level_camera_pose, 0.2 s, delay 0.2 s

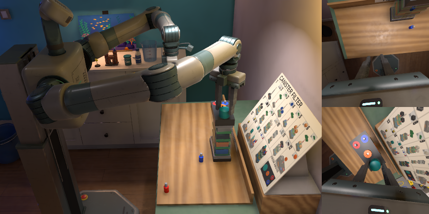R 221 648 1026, 0 100 -1, 73 0 -69, 50. L 20 670 1278, 0 100 0, 1 0 -100, 37. Base. Camera 1720, -3 52 85, 100 5 0
R555662506500600499573500431050 L505667569500600500501500400037 B500500500

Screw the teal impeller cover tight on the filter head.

R555662507500600499598500520050 L505668569
